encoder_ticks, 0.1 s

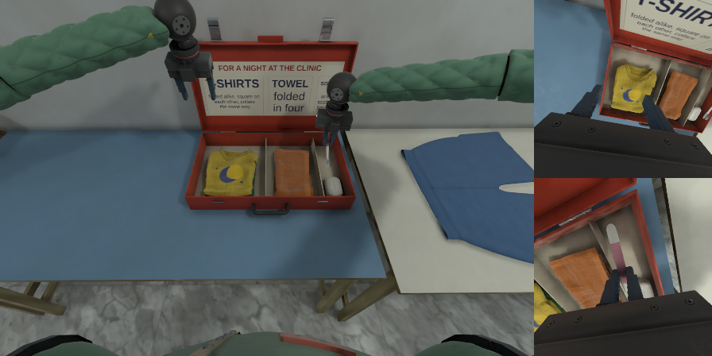R joints 96 44 -115 102 -90 69 66, 780 -222 119, 0 0 -100, -15 -99 0, 13. L joints 85 48 -79 109 -98 94 61, 773 201 309, 14 0 -99, 0 -100 0, 72. Torso joints 712. Base. Head 0 50. Camera 142 0 686, 64 0 -77, 0 -100 0
3145,2546,742,3207,1021,2832,2799,13,3011,2590,1153,3292,928,3117,2737,72,712,0,0,2048,2047,2616

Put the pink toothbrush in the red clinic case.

3136,2544,741,3191,1018,2825,2813,10,3011,2590,1153,3292,928,3117,2737,72,712,0,0,2048,2047,2616
